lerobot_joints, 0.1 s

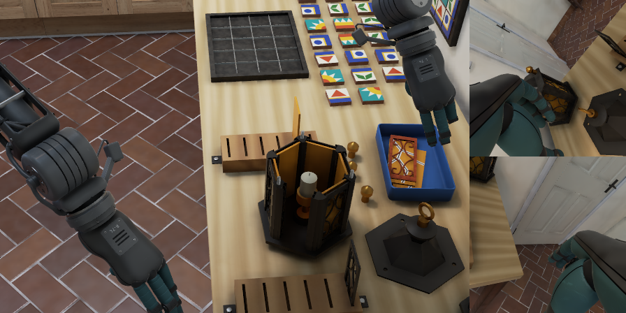R joints -45 15 0 119 13 -35 -4, 265 -260 1005, 1 0 -100, 98 17 1, 96, tips 15 -12 123, 21 106 124, 4 106 125, -13 107 122. L joints -3 68 -56 120 163 41 -131, 339 289 1046, 21 29 -93, -82 57 -1, 38, tips 15 -20 124, 24 -73 125, 6 -73 125, -10 -40 66. Torso joints 702. Base. Camera 733 -498 1752, -55 47 -69, 65 76 0
{"right_j1.pos": -45.4, "right_j2.pos": 14.6, "right_j3.pos": -0.2, "right_j4.pos": 118.8, "right_j5.pos": 13.2, "right_j6.pos": -35.3, "right_j7.pos": -4.1, "right_grip.pos": 100, "right_thumb_x.pos": 14.9, "right_thumb_y.pos": -12.0, "right_thumb_z.pos": 123.1, "right_index_x.pos": 21.1, "right_index_y.pos": 105.7, "right_index_z.pos": 124.2, "right_middle_x.pos": 3.9, "right_middle_y.pos": 106.3, "right_middle_z.pos": 125.3, "right_ring_x.pos": -12.5, "right_ring_y.pos": 106.7, "right_ring_z.pos": 121.6, "left_j1.pos": -2.8, "left_j2.pos": 68.3, "left_j3.pos": -55.8, "left_j4.pos": 120.3, "left_j5.pos": 163.5, "left_j6.pos": 40.8, "left_j7.pos": -130.5, "left_grip.pos": 40, "left_thumb_x.pos": 14.9, "left_thumb_y.pos": -19.9, "left_thumb_z.pos": 124.3, "left_index_x.pos": 24.1, "left_index_y.pos": -73.0, "left_index_z.pos": 125.4, "left_middle_x.pos": 6.0, "left_middle_y.pos": -73.3, "left_middle_z.pos": 125.5, "left_ring_x.pos": -10.2, "left_ring_y.pos": -40.4, "left_ring_z.pos": 66.2, "t1.pos": 701.7, "forward.pos": 0.0, "left.pos": 0.0, "turn_left.pos": 0.0}

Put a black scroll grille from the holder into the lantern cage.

{"right_j1.pos": -45.4, "right_j2.pos": 14.7, "right_j3.pos": -0.2, "right_j4.pos": 118.9, "right_j5.pos": 13.3, "right_j6.pos": -35.3, "right_j7.pos": -4.0, "right_grip.pos": 100, "right_thumb_x.pos": 14.9, "right_thumb_y.pos": -12.0, "right_thumb_z.pos": 123.1, "right_index_x.pos": 21.1, "right_index_y.pos": 105.6, "right_index_z.pos": 124.3, "right_middle_x.pos": 3.9, "right_middle_y.pos": 106.3, "right_middle_z.pos": 125.3, "right_ring_x.pos": -12.6, "right_ring_y.pos": 106.7, "right_ring_z.pos": 121.6, "left_j1.pos": 14.8, "left_j2.pos": 70.7, "left_j3.pos": -74.1, "left_j4.pos": 119.1, "left_j5.pos": 164.1, "left_j6.pos": 37.6, "left_j7.pos": -126.9, "left_grip.pos": 40, "left_thumb_x.pos": 15.0, "left_thumb_y.pos": -19.9, "left_thumb_z.pos": 124.4, "left_index_x.pos": 23.3, "left_index_y.pos": -73.9, "left_index_z.pos": 125.9, "left_middle_x.pos": 6.2, "left_middle_y.pos": -73.7, "left_middle_z.pos": 125.1, "left_ring_x.pos": -10.1, "left_ring_y.pos": -40.3, "left_ring_z.pos": 65.4, "t1.pos": 701.3, "forward.pos": -0.1, "left.pos": -0.1, "turn_left.pos": 0.0}
